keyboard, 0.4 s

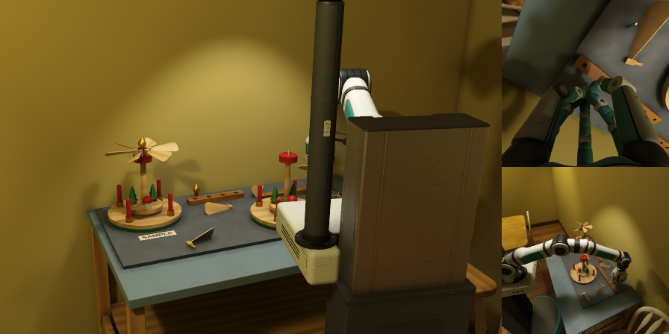R 259 683 1981, 0 100 1, -99 0 -15, 6, tips 0 -12 145, 23 -7 145, 8 -1 144, -9 10 149, -12 -4 145. Base. Camera 772, 1 33 95, 100 -2 0

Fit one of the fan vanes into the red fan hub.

> a7 r2 w15 x6
